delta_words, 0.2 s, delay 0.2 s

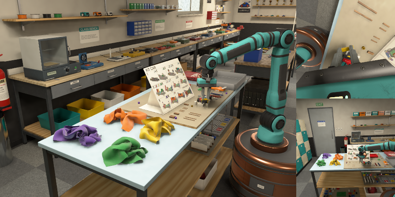R 357 528 1508, 0 100 0, -100 0 -9, 23. Base. Camera 618, 0 33 94, 100 0 0

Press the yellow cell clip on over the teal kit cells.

R right 11 up 3 away 83 tipaway 1 cw 35 close 23 B500500500
